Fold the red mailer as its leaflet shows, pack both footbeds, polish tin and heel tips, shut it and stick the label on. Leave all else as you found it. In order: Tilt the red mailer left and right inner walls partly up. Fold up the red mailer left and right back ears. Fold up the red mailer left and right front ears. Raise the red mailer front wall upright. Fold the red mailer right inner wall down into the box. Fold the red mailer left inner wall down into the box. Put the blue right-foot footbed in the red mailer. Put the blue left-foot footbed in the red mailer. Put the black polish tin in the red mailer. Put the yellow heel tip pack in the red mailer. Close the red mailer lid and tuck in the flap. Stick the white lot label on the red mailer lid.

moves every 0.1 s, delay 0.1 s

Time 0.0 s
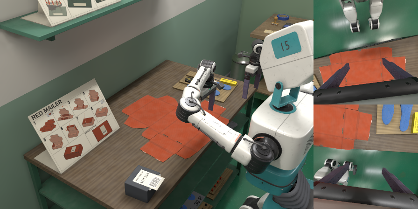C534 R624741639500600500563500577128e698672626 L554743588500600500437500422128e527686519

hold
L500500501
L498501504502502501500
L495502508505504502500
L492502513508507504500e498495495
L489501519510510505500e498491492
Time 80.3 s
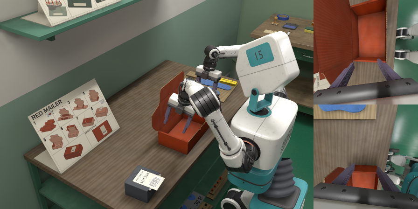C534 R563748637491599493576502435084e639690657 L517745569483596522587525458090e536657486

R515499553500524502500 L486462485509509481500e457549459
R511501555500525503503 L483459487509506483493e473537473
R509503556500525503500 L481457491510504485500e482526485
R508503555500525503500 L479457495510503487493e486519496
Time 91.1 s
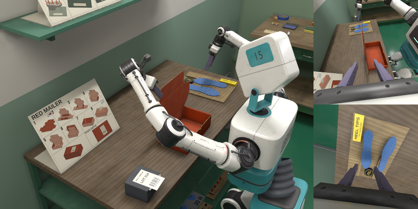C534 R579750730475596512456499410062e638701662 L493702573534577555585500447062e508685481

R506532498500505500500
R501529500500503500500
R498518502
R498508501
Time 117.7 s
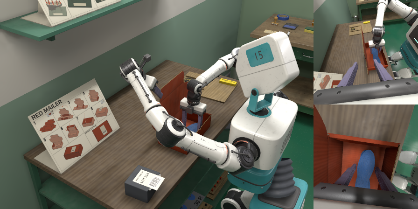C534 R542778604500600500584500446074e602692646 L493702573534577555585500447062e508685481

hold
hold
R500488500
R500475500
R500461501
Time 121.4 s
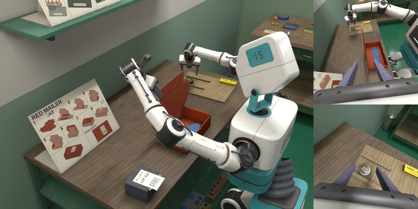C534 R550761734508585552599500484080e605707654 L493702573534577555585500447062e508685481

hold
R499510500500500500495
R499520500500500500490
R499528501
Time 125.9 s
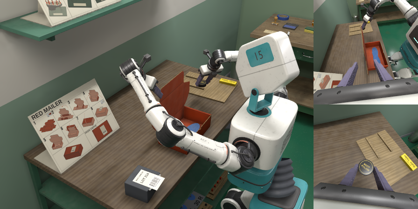C534 R564750678476586545589501546058e654699660 L493702573534576555585500447062e508685481

R511500446500478500500
R506501446500479499500
R496502447500483499500
R484502449500487500500e479480498
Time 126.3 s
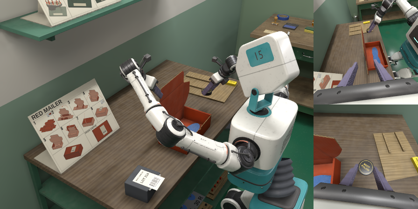C534 R568751655462586536570501572058e662702659 L494702573534577555585500447062e508685481

R472503453499491500500e463470495
R465503458499495500500e451468492
R461503460500497501500e445471489
R460503460500497502500e445475485
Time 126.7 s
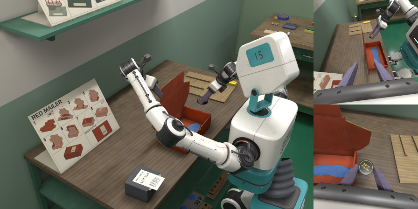C534 R558752634459586530559500581058e647690657 L493702573534577555585500447062e508685481

R461503460500497501500e446480481
R461503461500497501500e447485478
R462511464500497501500e449492478
R464521468500497501500e452500479
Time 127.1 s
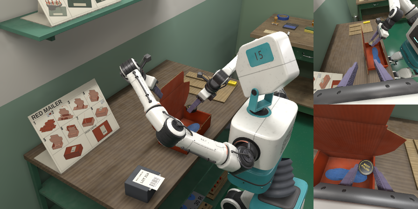C534 R541753618457585530556500583058e623681649 L493702573534577554585500447062e508685481

R472532479
R482539491
R490538499
R494531502
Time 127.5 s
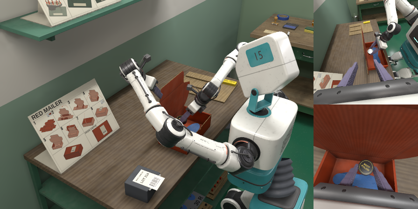C534 R529766608456585529554500584058e605684642 L493702572534577555585500447062e508685481

R497522502
R498514502500500500510
R499507501500500500508
hold
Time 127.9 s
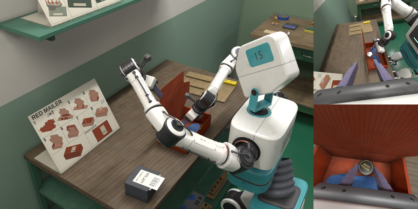C534 R527777609455585528554500584058e600689643 L493702573534577555585500447062e508685481

hold
hold
hold
hold
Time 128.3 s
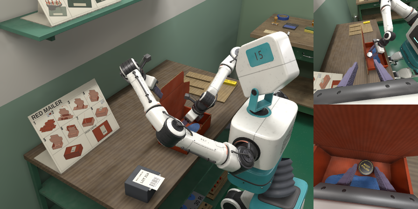C534 R527777609455585528554500584066e600690643 L493702573534577555585500447062e508685481

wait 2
R500489500 L505505506
R500475500 L510511514
R502461501e517480499 L516517523501500501500e494509503
R505452504499501500500e523478500 L520522529501500501493
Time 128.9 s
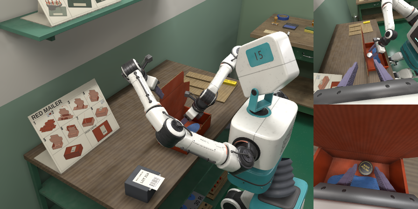C534 R527772609455585528554500584066e602687643 L496704575534577554585500447062e508686481

R514454512498503501500e532484507 L521524532
R525464521497506501500e541492516 L520523532500500500483
R535478528495508501500e547500520 L516519527
R539488532494510501500 L511513519501500500460
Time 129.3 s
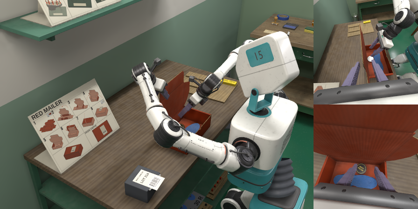C534 R533753614455585528558503582066e616681646 L504714589533577555585501447045e506688485

R542493535494510501500 L506506510501500500460
R542494535494510501500 L502502503500500500476
R542494535494512501500
R541495536493514500500e551523509
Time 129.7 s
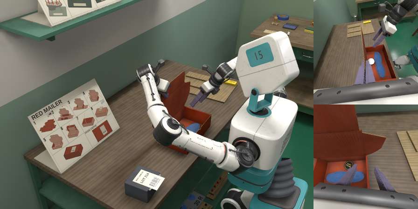C534 R551749628457586526568512572066e640687656 L507717594533576555585501447002e505689488

R538496539491518500500e547524505
R534498540489524501500 L500501500500500501500
R528500540488529501500 L500504500501500503500
R524501539487531501497 L500508499503500506500
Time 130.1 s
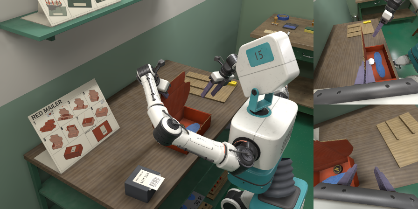C534 R568747644462589525584523549066e661698658 L507717594533576555585502447002e505689488

R521502538487531501500 L500509499507500512500
R520503537487531502500 L501510498511500519500
R520502536487531502500 L501511498514500523500
R520501537487532501500 L501512498514500525500
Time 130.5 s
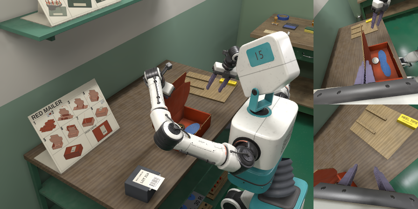C534 R578748660470593521595530501063e668707659 L508718593519574564583523448002e506689479

R519501537488532501500 L500512498515500525500e508503466
R519502537489532501500 L500512498514500525500
R520502537490532500500e503502499 L501512498513501522500
R519502537491532499500e501497499 L501512499511501519500
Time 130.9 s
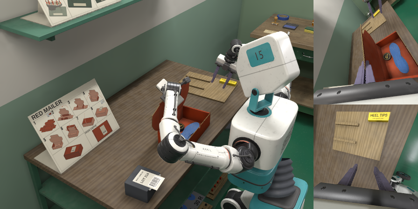C534 R587748676477596515583528451063e672711658 L509718593492559580566563460002e509690464

R519501536493532499500 L501511499508501514500
R519501536494533498500 L501511499505500509500
R520501536493533498500 L499510499502500504500
R519501536493532498500 L498510500498500499500
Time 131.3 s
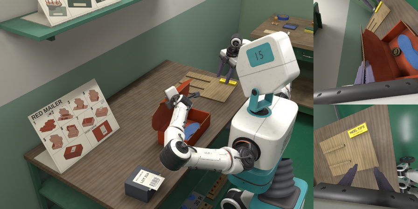C534 R596749691485598512549518415063e671710658 L510719592480542588548583471002e511692458

R518502535494531498500 L496509501493500489500e496501507
R517503534494529498500 L496508501487499480500e494499514
R517508536494529497500 L496507501484499476500
R518515539494531497500 L497506501484500476500
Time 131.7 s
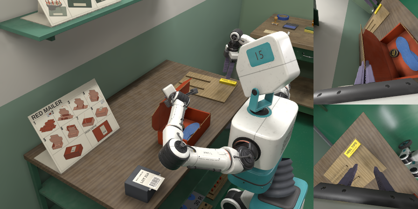C534 R605749706492599506505507400063e666707659 L509718593486551585557574465002e510691461

R516522540496529497500 L497505500486500479500
R513527539497525497500 L498504500489500484500
R509524531499519497500 L499504500493500490500
R505518521500512498500
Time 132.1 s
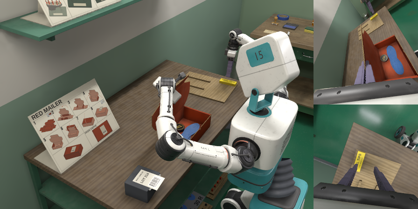C534 R612758723497600500463499407063e655706662 L509717593505567574575546453002e507690470

R502510511501505499500
hold
R499500501501500500500
hold
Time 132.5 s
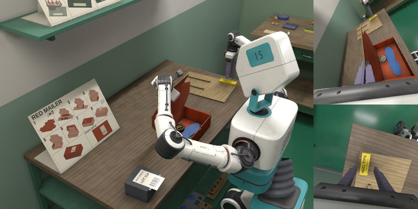C534 R614763729499600500453500412063e649707663 L509717593507569572576543452002e507690472

R500500501500500500500 L500500500500500500500
hold
hold
hold
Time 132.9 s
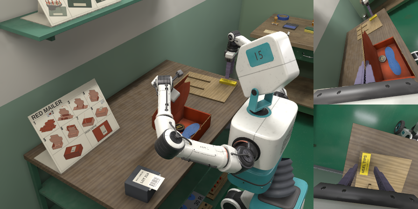C534 R614763729499600500452500412063e649707663 L509717593507569572576543452002e507690471

hold
R500510500500500500496 L500500500500500500540
R500520501 L500500500500500500540
R501528501 L500500500500500500540
R500530501 L499500499500500500540
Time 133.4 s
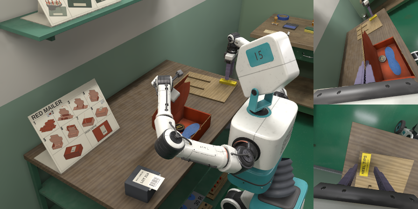C534 R614767729500600500452500412063e650708663 L509717593507569572576543452002e507690472

R500524501500500500496 L497497491498500499540
R500514500 L493492481498500498535
R500506500500500500496 L489482469498499497500
L486477460497499496506
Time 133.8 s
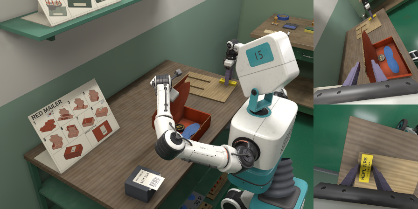C534 R614777729500600500452500412055e651712664 L507716589508570571577541451053e507691469

R500500500500500500496 L484480456493495493500
L482488457489489491509e509492489
R500500500500500500496 L482499462484483489500e509486497
L483508467481479487509e506485506
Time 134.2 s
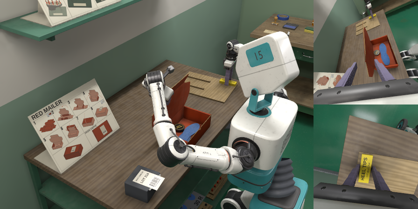C534 R614778729500600500452500412047e651712664 L500708571509575565584529455068e510691462

R500500500500500500496 L484513471479477486500e504485512
L484514472479477487508e503486515
R500500500500500500496 L485513472480477487500e502488516
L485513473480478487505e501490518
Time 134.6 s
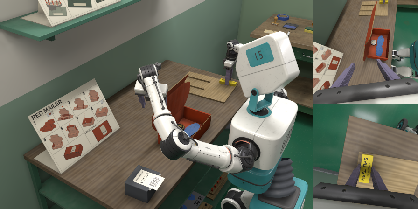C534 R614777729500600500452500412039e651712664 L493712558508590543598501481085e512685466

R500500500500500500496 L488511478484482490500
L491508484488487493500
R500500500500500500505 L495504491
L498502497498498499500
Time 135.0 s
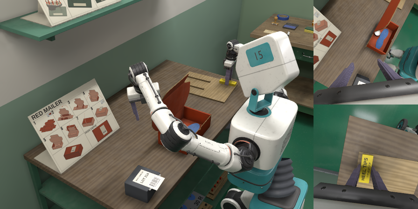C534 R614777729500600500452500412038e651712664 L487716548514596524598484510090e512682472

L500500500
hold
hold
R500496500
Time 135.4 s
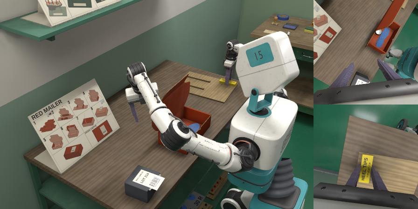C534 R614777729500600500452500412038e651712664 L487717547514596522598483512090e512682473

R500491500
R500482500
R500474500
R500468500
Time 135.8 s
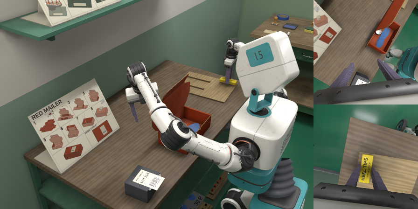C534 R614773729500600500452500412038e650711664 L487717547514597522598483512090e512682473

R500466500
R500471500
R500479500
R500489500
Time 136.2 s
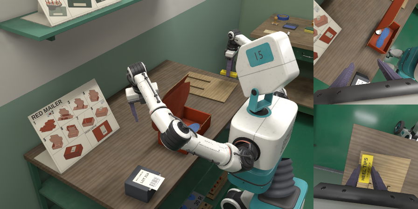C534 R614760729499600500452500412038e647706663 L487717547514597522598483512090e512682473

hold
hold
hold
hold
R497498494500497500500
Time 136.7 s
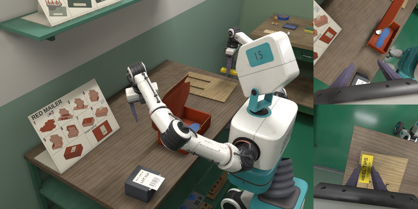C534 R614757729500600500452500412038e645705663 L487717547514597522598483512090e512682473

R492494486500494500500
R486489473500488500500
R481487462500484500500
R478488454500480501500e524498496
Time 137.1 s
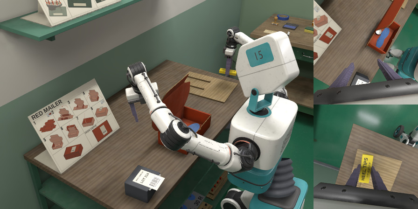C534 R609754721500600500464500407038e651704662 L487717547514596522598483512090e512682473

R478491450499478501500e520499496
R480495448498477500500e515502497
R481498448499476500500e511502498
R480500447499476500500
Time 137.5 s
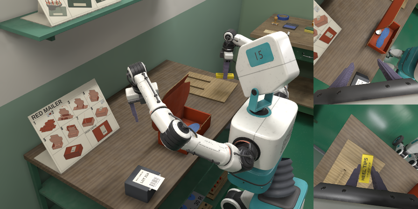C534 R600751700500600501497501400038e660704661 L487717547514597522598483512090e512682473

R480500447499476500500
R481500447498476500500
R481500447499476500500
R480500447499475500500
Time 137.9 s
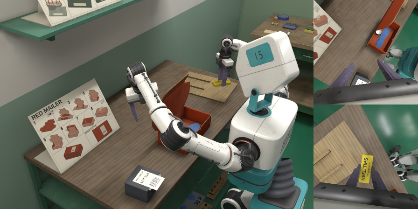C534 R591751677500600501532501405038e662705660 L487717547514597522598483512090e512682473

R480500447499475500500e489488499
R480500448499476500500
R479499448499478500500
R478500448498481500500
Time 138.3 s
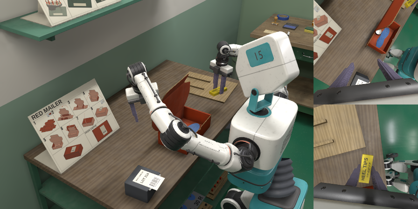C534 R583751655500600501564501423038e657700660 L487717547514597522598483512090e512682473

R476501449499484500500
R473501451499489500500e466480494
R471501452499493500500e462478491
R469500452499496501500e460480488
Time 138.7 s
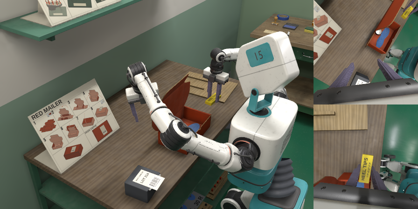C534 R572751633500600501578500438038e644693659 L487717547514597522598483512090e512682473

R469500452499497501500e458483486
R469501453499497501500e457485483
R469501453499497501500e456486480
R469502454499497500500e456489477
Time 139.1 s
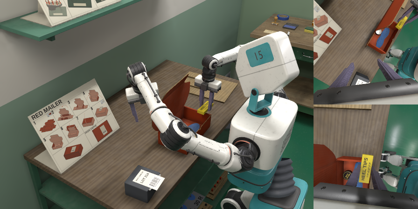C534 R559751613500600501581501442038e626685653 L487717547514597522598483512090e512682473

R469504455499497500500e457492475
R468515462499498501500e460500477
R469527472499498501500e463508481
R475537487
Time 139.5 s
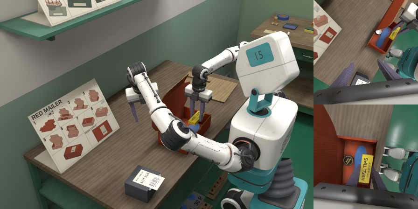C534 R545756595500600500584500445038e607682642 L487717547514597522598483512090e512681473

R483541499
R490537505
R494529505
R496519503
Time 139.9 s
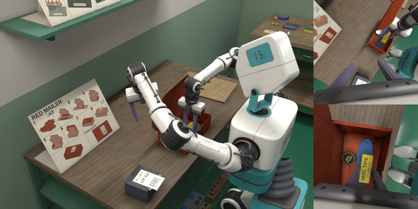C534 R539772594500600499584500446038e597689640 L487717547514597522598483512090e512682473

R498512502501500500510
R499505501501500500509
hold
hold
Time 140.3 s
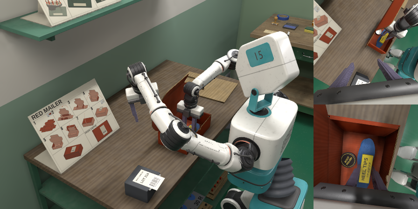C534 R538776595500600500584500446038e595692640 L487717547514596522598483512090e512682473

hold
hold
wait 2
R502488499 L499501503498494500500
R504477498 L498502506497488500505e504492506
